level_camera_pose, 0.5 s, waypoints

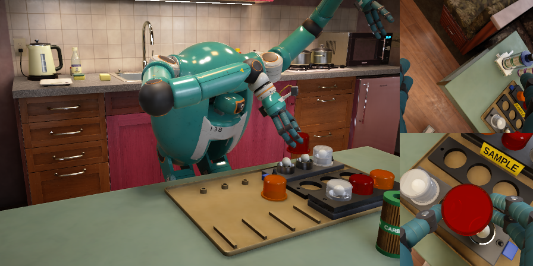R 282 299 1009, 57 78 -25, -39 -1 -92, 51, tips 0 -34 145, 12 34 147, -12 34 147. L 657 -13 1352, 47 78 -42, -25 -34 -91, 126, tips 0 75 145, 12 -74 147, -12 -74 147. Base. Camera 418, 0 27 96, 100 -1 0
R571575502557578475461499408051t500500500i500500500m500500500 L664497588547578458475466409126t500500500i500500500m500500500 B500500500

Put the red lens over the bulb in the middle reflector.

R578576508559578480469500405036t500511498i500491498m500491499
